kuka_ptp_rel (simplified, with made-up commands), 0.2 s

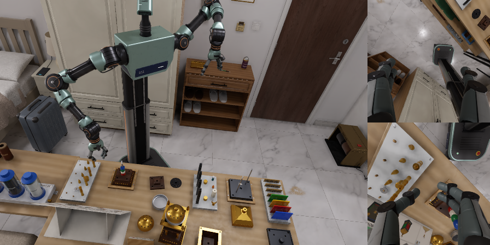R joints -45 62 110 48 -55 -72, 242 -452 140, 4 0 -100, -6 100 0, 34, tips 0 -26 145, 12 25 146, -12 25 146. L joints 14 125 137 -55 75 -52, 314 325 581, 0 0 -100, 0 -100 0, 126, tips 0 75 145, 12 -74 147, -12 -74 147. Torso joints 942. Base. Camera 1280 -697 1377, -56 49 -67, 59 80 9

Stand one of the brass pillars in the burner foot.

R: PTP_REL {A1 -6.82, A2 5.72, A3 -1.96, A4 2.78, A5 7.90, A6 0.61}
R: GRIP(34.2)
L: PTP_REL {A1 -0.04, A2 0.27, A3 0.02, A4 0.17, A5 -0.21, A6 -0.09}
